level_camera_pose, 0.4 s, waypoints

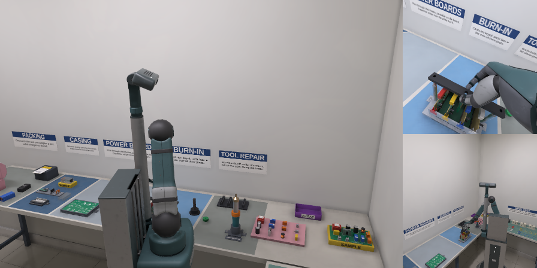R -238 813 1479, -36 92 15, 34 -2 94, 10, tips 16 28 125, 15 61 125, 6 44 68. Base. Camera 969, -1 29 96, 100 3 0
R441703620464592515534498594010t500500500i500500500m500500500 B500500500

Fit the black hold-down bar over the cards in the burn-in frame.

R441705620466593511532500595000t500505499i500495498
